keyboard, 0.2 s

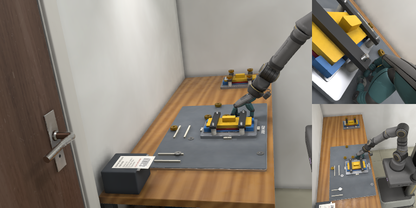R 271 571 1379, 0 100 0, -96 0 28, 9, tips 14 23 90, 15 54 91, 5 37 62. Base. Camera 1338, -4 31 95, 99 14 0

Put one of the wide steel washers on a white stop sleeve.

> x9 thumb 0 2 0 index 0 -1 0 middle 0 0 -1
